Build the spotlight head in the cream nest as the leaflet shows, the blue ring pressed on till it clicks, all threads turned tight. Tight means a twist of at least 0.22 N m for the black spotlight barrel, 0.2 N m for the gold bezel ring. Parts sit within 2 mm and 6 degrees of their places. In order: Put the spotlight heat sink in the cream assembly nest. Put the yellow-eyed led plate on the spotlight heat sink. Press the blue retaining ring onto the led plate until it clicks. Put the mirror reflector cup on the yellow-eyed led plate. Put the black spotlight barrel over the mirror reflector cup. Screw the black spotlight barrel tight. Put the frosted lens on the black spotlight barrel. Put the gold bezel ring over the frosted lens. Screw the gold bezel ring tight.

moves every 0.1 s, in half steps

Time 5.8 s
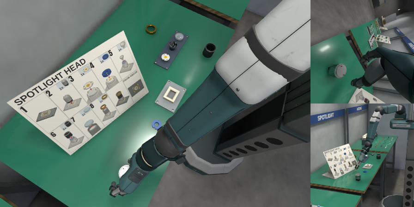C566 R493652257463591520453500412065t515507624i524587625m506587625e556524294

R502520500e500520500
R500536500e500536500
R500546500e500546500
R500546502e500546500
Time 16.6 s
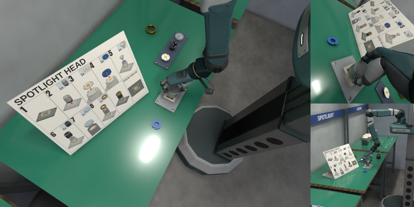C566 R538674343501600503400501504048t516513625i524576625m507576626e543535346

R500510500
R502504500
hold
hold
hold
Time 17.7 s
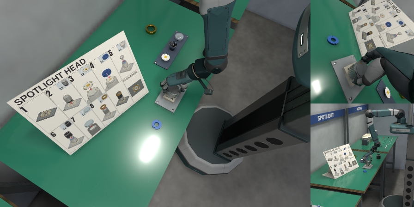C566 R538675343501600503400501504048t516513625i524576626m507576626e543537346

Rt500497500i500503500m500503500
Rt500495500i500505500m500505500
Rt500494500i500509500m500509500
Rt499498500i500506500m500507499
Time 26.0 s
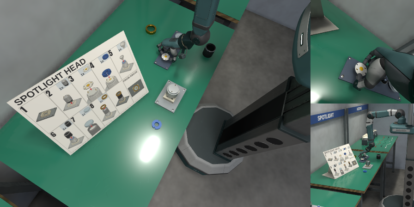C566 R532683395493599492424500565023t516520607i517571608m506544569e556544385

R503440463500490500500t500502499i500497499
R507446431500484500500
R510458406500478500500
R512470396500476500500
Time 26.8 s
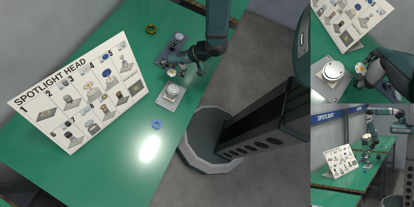C566 R536667358496600491407500537022t517520606i517572608m506544569e546530363

R510482398500472500500
R509492413498474498500
R505510444498484498500
R501522473
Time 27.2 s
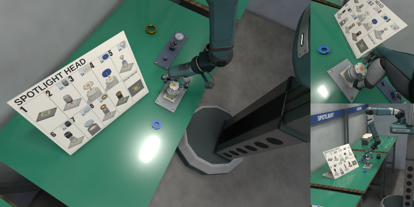C566 R538666344498600491403500524022t517520606i517572608m506544569e543529349

R500520492
hold
hold
hold
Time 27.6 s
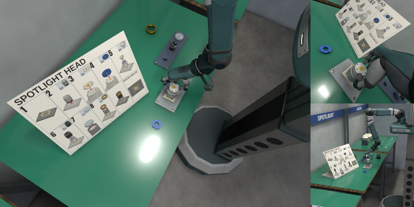C566 R538669343498599490403500523022t517520606i517572608m506544569e543532348

hold
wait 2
R500500500500500502500
R500502502501500504500
R502504502
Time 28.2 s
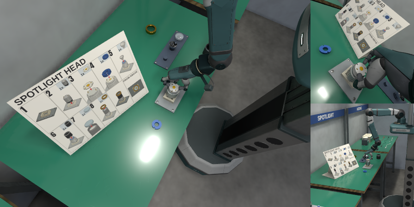C566 R538669343497599490403499523022t517520606i517572608m506544569e543533348

R502504502500500502500
R500508500500500502500
R500512500500500502500
R500514500
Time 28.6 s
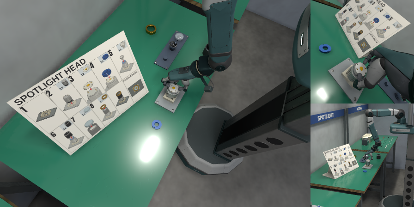C566 R538671343495599490403498523022t517520606i517572608m506544569e543535348

R502512502
hold
R500502500
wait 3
Rt499501500i500498500
Rt501500500i500499500
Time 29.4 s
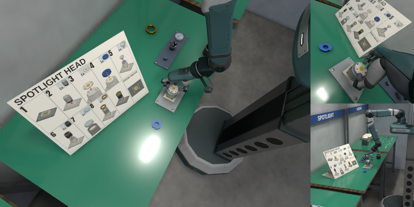C566 R538672344495599490403498523022t517521606i517572608m506544569e543537348

Rt500498500i500502500
Rt498496501i499505500
Rt498496501
hold
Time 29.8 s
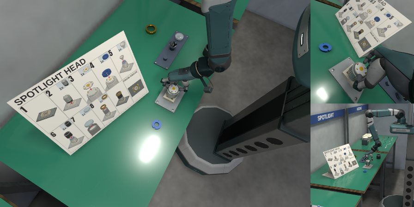C566 R538672343495599490403498523028t515517607i516576608m506544569e543537348

Rt501499500m500500501
Rm500500503
Rm500500504
R500498500m500500504
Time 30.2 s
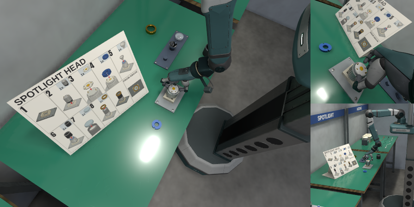C566 R538672343495599490403498523029t516516607i516577608m506543572e543537348

R500484500
R500460498
R490460480492504502500
R476486450480510504500
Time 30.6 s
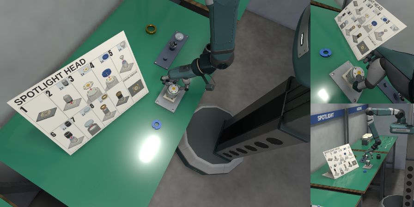C566 R537667342495599488403498524029t516516607i516577608m506543574e543531347

R465516425473512505500
R460532414469512508500
R460540410467512511500
R460542412467512511500
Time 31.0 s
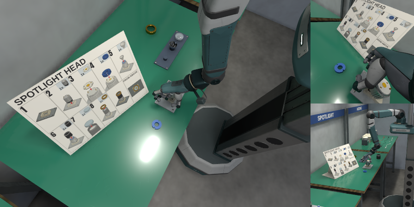C566 R529672325488594469406498533029t516516607i516577608m506543574e543538333

R463544416469510510500
R466544421471508510500
R474544440479506508500
R486542470489502504500
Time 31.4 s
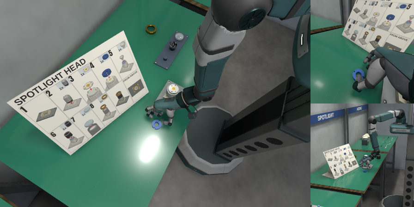C566 R521681309480586452408500539029t516516607i516577608m506544574e545550323

R496532491
R500516500
hold
hold
hold
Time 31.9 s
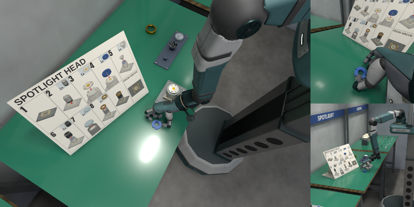C566 R521685307479585451408500539029t516516607i516577608m506544574e546555322

hold
R500508500t499499501i500502501
R500518500
R500522500i500501500
R502518502t500499500
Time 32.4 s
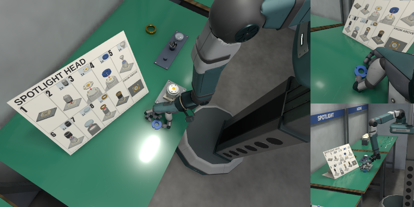C566 R521688307479585451408500539031t516516608i516579609m506543574e547558322

R500510500
hold
hold
hold
Rt500505499i500496500
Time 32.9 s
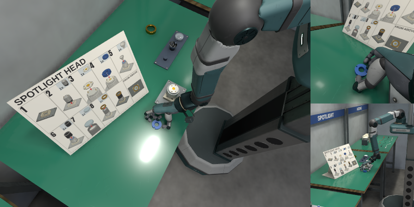C566 R521689307479585451408500539031t516515608i516578608m506544574e547559322

hold
hold
Rt501504499i501494499
hold
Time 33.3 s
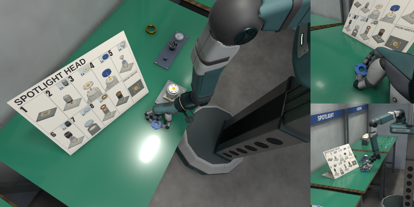C566 R521689307479585451408500539024t516520607i516573608m506543574e547559322

Rt501503500i501495500
Rt499500499i500498499
Rt499501499i500497499m500500497
hold
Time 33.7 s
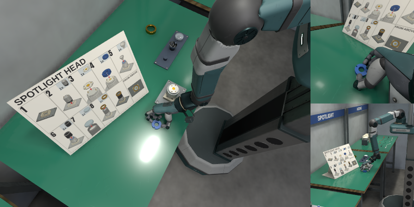C566 R521689307479585451408500539023t516520606i517572608m506544572e547559322

Rt500503499m500500497
Rm500500497
Rt500501499m500500497
hold
R500500500505494497500
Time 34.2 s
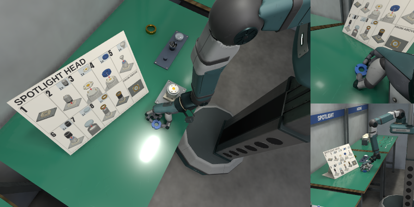C566 R521689307479585451408500539023t516520606i517572608m506544568e547559322

R500500500517486493500
R500500498527476491500
R497500496531468492500
R497500496533464493500
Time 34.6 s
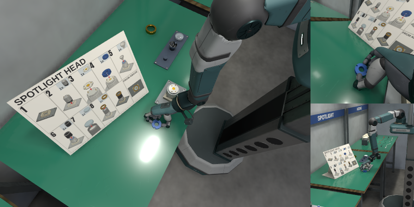C566 R521690308490593463403499524023t517520606i517572608m506544568e546554321

R497500496533462493500
R499500496530464496500
R499500496524468499500
R500500498516478499500
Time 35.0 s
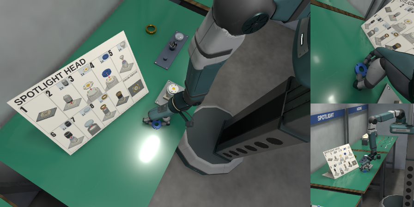C566 R521690308500599483400499499023t517520606i517572608m506544568e546550320

hold
hold
R500502500500500500500
hold
hold
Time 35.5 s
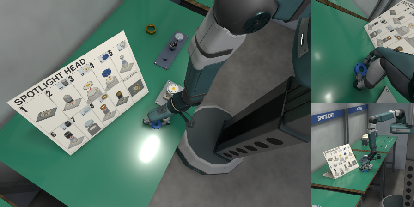C566 R521690308501599486400500494023t517520606i517572608m506544568e546550320

R500476502
R503450505
R510426520500506500500
R520420539498510500500
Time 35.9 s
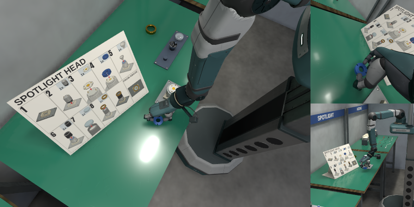C566 R522678311500599486400500497023t517520606i517572608m506544568e545541321

R529428562500516500500t499502500
R536444578500520500500
R540452588500524500500m500500499
R540456590500526500500t500502499
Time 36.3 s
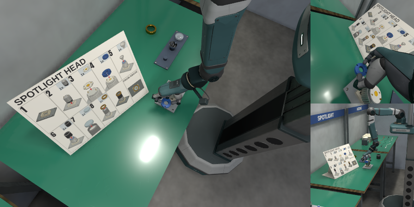C566 R529668324498599486400500509023t516520607i517572608m506544568e543529331

R540458590500526500500
R537464584500526500500
R530490567500520500500
R521518545500514498500
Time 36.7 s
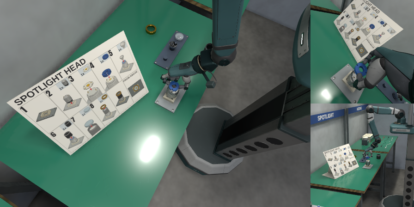C566 R536661340495599485404499526022t516521607i517572608m506544567e544525346

R511532524
R502530510500502500500t500501499
R501518504
Rm500500501
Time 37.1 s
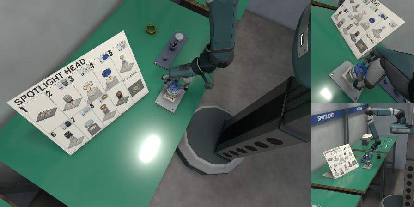C566 R538667343496599486404500529022t517520607i517572608m506544567e543530348

R500500502500500500500
hold
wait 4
R500502500500498502500
hold
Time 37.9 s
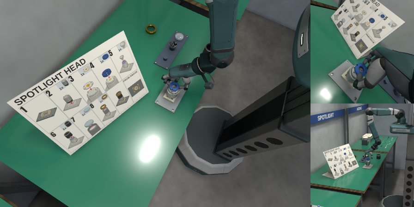C566 R538667343495599486404499529023t517520607i517572608m506544568e543531349

R500504498500498502500
R500506498
R502510500
R502512502
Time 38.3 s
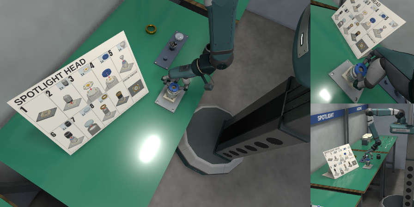C566 R538668343494599486404499528023t517520607i517572608m506544568e543533348

R502512502
hold
hold
hold
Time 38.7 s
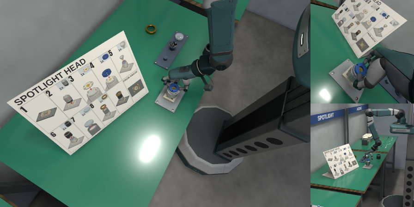C566 R538670343494599486404499529023t517520606i517572608m506544568e543534348

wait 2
R498506500t499503499i501495498m500500499
R500514500t499504499i501494498m500501498
R500518500m500500497
R500522500t499506499i501492498m500500497
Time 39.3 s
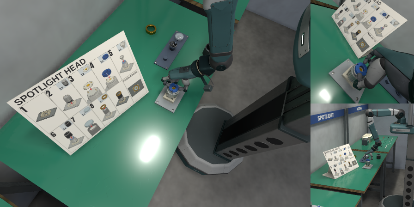C566 R538670343494599486404498529023t517520606i517572607m506544566e543535348

Ri501491498m500501497
R500516500t500508498i501490498
Rt501509498
Rt501511498i502488498
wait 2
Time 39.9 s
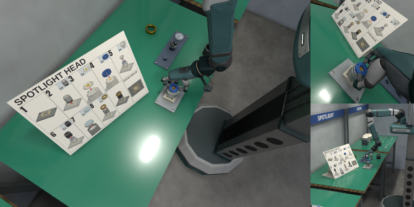C566 R538671343494599487404498529024t517520606i517572606m506545563e543536348

R500506500t500509499i501490499
R500498500t500507499i501491499
R500492500i501492499
R502488500t500506498i501493499
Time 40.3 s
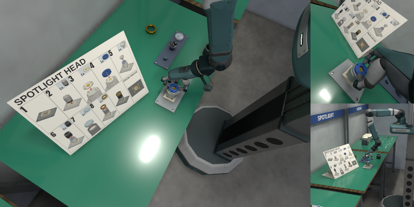C566 R538670343494599487404499529023t517520607i517571608m506545563e543535348

Rt500504498i500495498
hold
Rt500502499i501496499
Rt500503499
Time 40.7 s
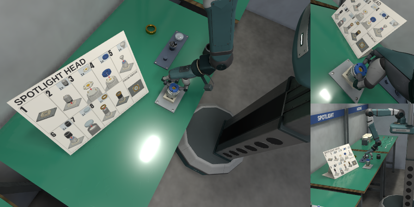C566 R538669343495599486404499529023t517520607i517572608m506545563e543534348

Ri501495498m500500501
hold
Rt500505498i501493497m500500499
R500502500i501494498m500500499
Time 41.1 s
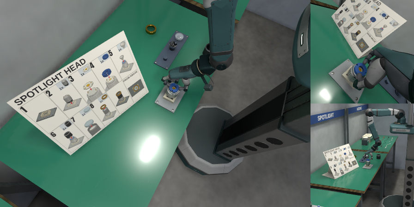C566 R538669343495599486404499529023t517520607i517572608m506545563e543534348

R500504500
R500504500
hold
Rt499503499i500495498
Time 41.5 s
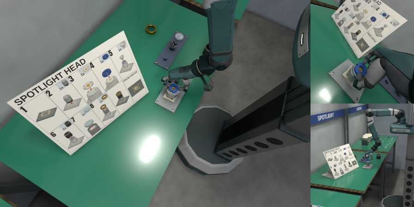C566 R538670343494599486404499529023t517520607i517572608m506545563e543534348

Rt499502499i500496498m500499502
Ri500497499
Rt500501500i500499500m500500501
R500500502t500499500i500501500m500501499
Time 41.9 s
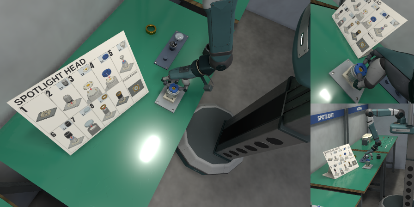C566 R538670343495599486404499529023t516521607i517572608m506544565e543534348

Rt498496500i500503500m500501498
Rt499495500i500505500
Rt501497500m500499503
R500500500t501499500m500498507
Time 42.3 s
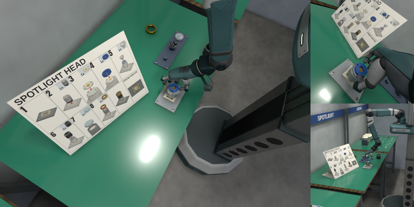C566 R538670343495599487404499529029t516516607i517577608m506544565e543534348

Rm500498507
Rt500501500m500500506
Rm500500505
R500496500
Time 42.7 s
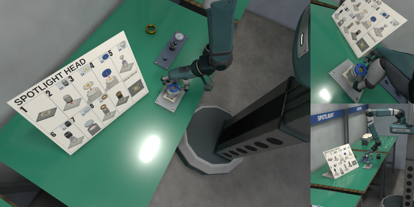C566 R538670343495599486404499529028t516517607i517577608m506543573e543534348

R500480500m500500502
R500464500502498500500
R500448500506492499500
R500440500511484496500
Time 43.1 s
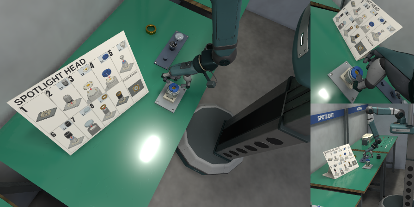C566 R538661343496599489403498525028t516517607i517577608m506543574e544527348

R500446498513482495500
R500460498511482496500
R500478498507488496500
R500492500
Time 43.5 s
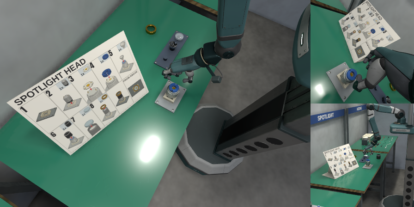C566 R538654343499600496401500514028t516517607i517577608m506543574e545516347

hold
hold
Rt500499501i499501502m500500501
Rt501495508i500507510m499501512
Rt502486515i502517516m498515535
